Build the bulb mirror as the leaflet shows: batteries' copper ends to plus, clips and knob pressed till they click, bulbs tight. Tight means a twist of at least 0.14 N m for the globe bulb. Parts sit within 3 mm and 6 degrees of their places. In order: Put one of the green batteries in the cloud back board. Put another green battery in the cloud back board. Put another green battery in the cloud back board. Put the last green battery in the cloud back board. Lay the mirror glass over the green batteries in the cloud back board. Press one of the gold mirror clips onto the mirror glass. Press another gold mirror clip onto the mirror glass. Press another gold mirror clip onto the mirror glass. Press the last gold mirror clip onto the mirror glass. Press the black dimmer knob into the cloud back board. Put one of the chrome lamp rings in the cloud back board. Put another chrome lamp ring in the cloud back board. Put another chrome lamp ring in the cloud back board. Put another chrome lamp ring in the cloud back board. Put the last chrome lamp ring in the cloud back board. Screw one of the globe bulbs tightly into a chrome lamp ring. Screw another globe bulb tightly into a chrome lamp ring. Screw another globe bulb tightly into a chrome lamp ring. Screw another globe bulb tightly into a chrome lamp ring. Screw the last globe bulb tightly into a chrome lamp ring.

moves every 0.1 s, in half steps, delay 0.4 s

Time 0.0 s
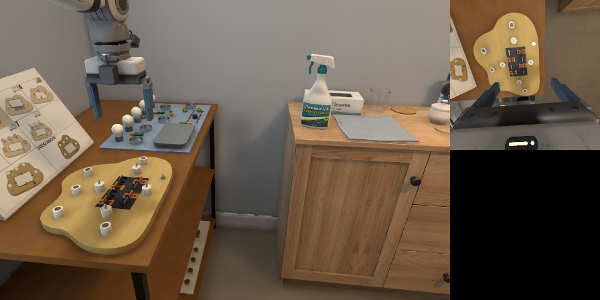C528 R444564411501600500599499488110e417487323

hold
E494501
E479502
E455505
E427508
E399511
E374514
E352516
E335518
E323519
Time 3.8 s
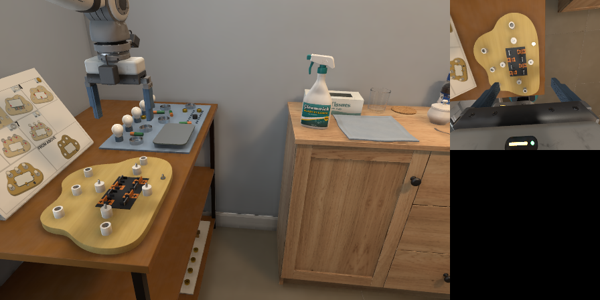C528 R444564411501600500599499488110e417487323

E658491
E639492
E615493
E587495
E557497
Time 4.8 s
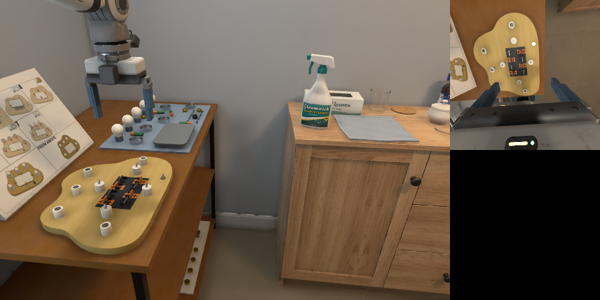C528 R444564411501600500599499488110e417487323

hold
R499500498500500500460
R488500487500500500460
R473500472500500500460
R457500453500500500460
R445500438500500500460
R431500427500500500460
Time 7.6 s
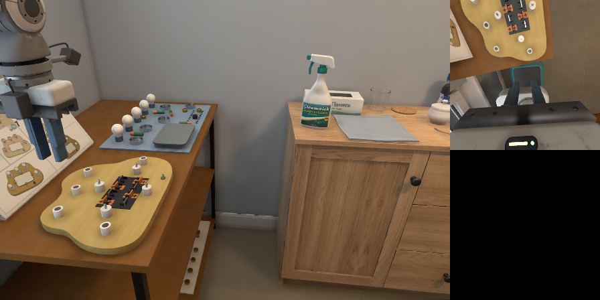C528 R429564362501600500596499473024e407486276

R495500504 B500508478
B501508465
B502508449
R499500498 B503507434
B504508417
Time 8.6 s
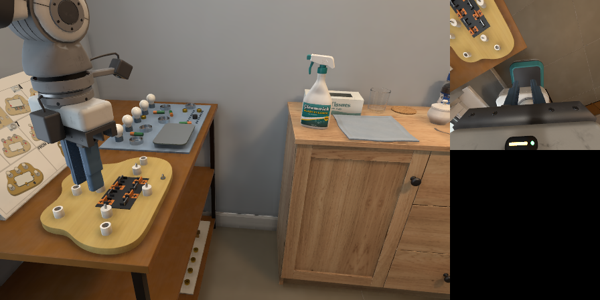C528 R452564344501600499585499448024e405486265

B502505404
B500507415
B501505430
R504500500 B501504446
R501502503 B499506463
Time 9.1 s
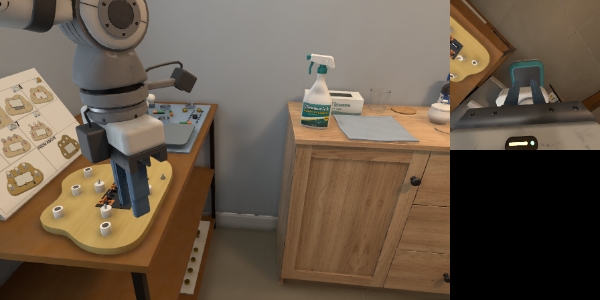C528 R475564329501600499568499426024e407486266

B500505474
B501504471
B502505460
R497498501 B503505444
B504505429
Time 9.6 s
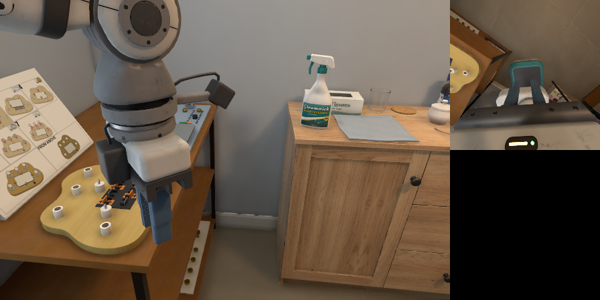C528 R482564319501600499556499417024e407486266

R500500500 B504505413
B505504402
R503500496 B505505391
R500500498500502500500 B505505388
B506504387
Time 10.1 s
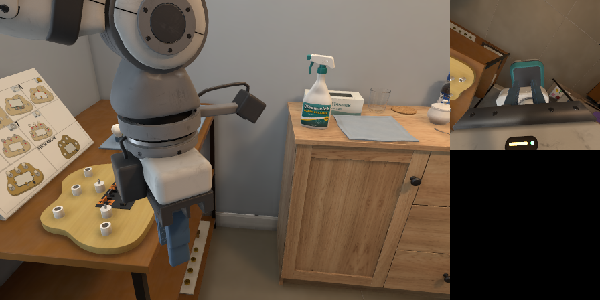C528 R488564311500600499546499411024e408486267

B506504391
B505506399
B505504411
R504502498 B505504426
B504505444
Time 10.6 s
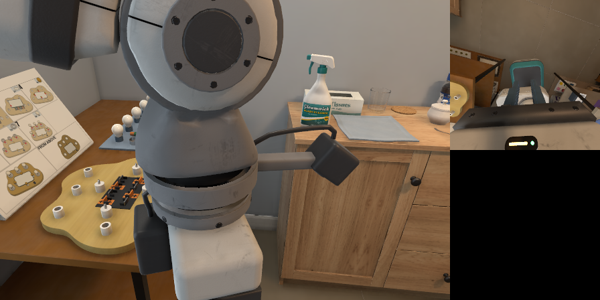C528 R499564288500600499522499402024e409486266

B504504464
R504500499500498500500 B505504478
B508504489
B512504496
R502502500 B516504501
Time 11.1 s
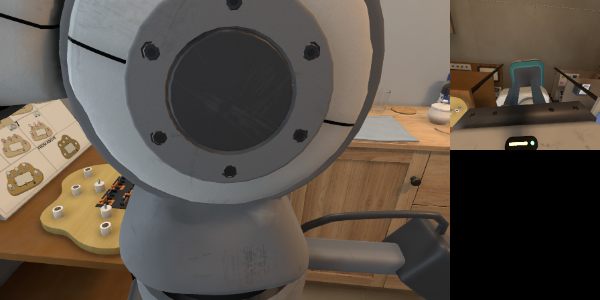C528 R502564272500600499503499400024e410486267

B520504506
B524504511
B528504514
B532504516
B536503516
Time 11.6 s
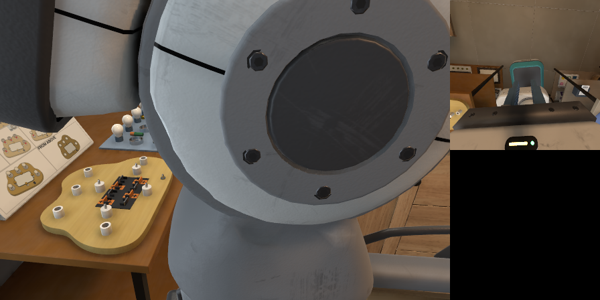C528 R507564272500600499503499400024e414486267

B539503519
B543503523
R500500502 B546503527
B549503530
B551503534
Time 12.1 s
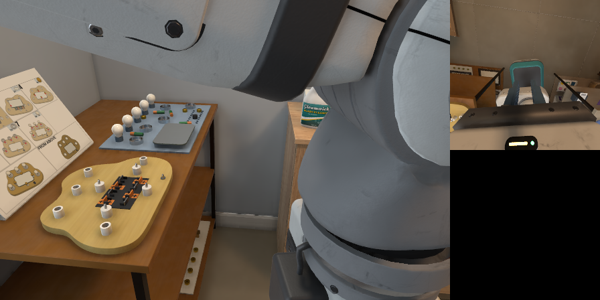C528 R522564279500600499509499400024e429486268

B554504535
B557504536
B559504538
B561504541
B562504541
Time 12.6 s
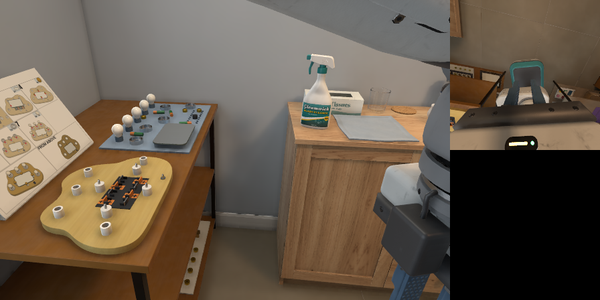C528 R544564291500600499519499402024e452486272

B563504541
B564504541
B564504541
B565505543
B565505543
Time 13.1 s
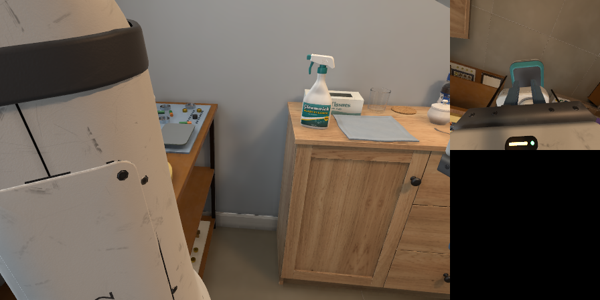C528 R570564310501600499531499405024e481486279

B564505542
B563505539
B563506539
B562506536
B560505534
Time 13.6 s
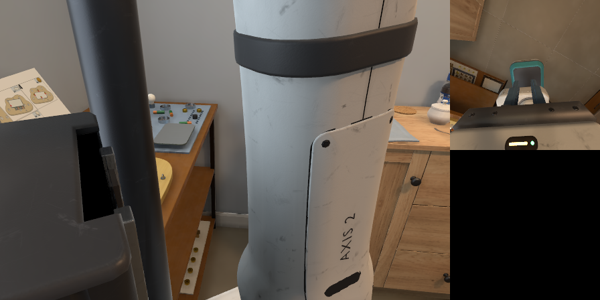C528 R596564334501600499544499410024e511486291

B558506532
B557506531
B555506529
B553506526
B549505524
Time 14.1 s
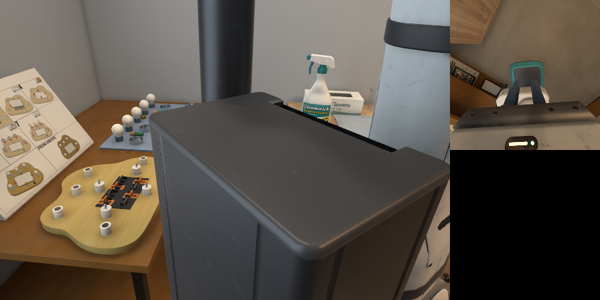C528 R616564360501600499556499417024e539486306

B546505521
B543505518
R501500498 B540505516
B537505514
B532505510
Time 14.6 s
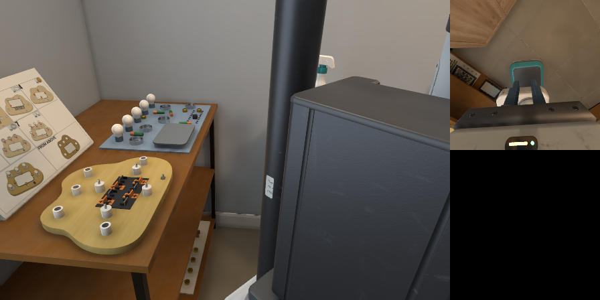C528 R630564385501600499565499424024e560486322

B527505507
B523505503
B519505500
B514505499
B510505499
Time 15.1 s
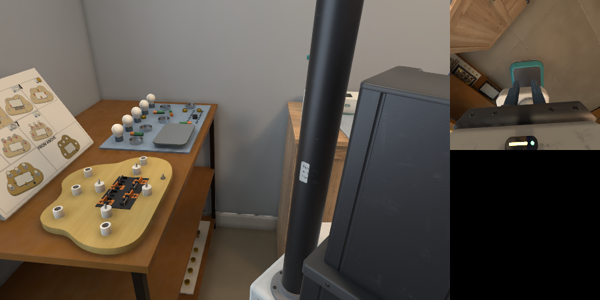C528 R639564402501600499571499430024e574486335

hold
B502505502
B503505511
B506505526
B509505542
